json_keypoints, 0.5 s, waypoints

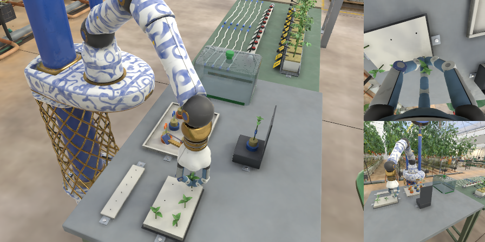R 543 -259 58, 0 0 -100, 62 79 0, 0, tips 0 -7 146, 7 4 146, -6 3 146. Base. Camera 726 -745 719, -32 69 -65, 90 43 3
{"arm": {"points": [543.3, -258.6, 178.0, 536.9, -266.8, 58.0, 549.3, -251.1, 58.0], "thumb": [0.0, -7.3, 146.2], "index": [7.2, 3.9, 145.9], "middle": [-6.2, 3.3, 146.3]}, "base": [0.0, 0.0, 0.000]}

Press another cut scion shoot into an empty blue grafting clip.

{"arm": {"points": [490.0, -189.5, 215.2, 480.0, -192.8, 95.2, 498.8, -185.9, 95.1], "thumb": [0.0, -2.8, 144.1], "index": [2.4, 1.5, 143.1], "middle": [-1.2, 1.3, 143.3]}, "base": [0.1, 0.1, 0.000]}
